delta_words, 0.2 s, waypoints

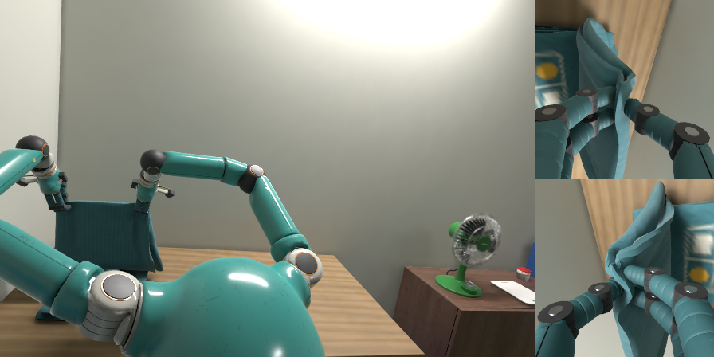R -369 361 1095, -28 79 55, 8 59 -80, 0, tips 0 -8 145, 12 7 146, -12 8 146. L -597 359 1043, 2 79 62, -28 -59 76, 3, tips 0 7 145, 12 -14 146, -12 -13 146. Base. Camera 669, 3 18 98, 99 -14 0

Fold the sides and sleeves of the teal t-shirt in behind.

R left 1 up 22 away 2 tipleft 2t500522488i500483492m500485493 L left 1 up 22 away 2 tipaway 1 ccw 1 tipright 1 close 3t500479488i500517493m500517492 B500500500
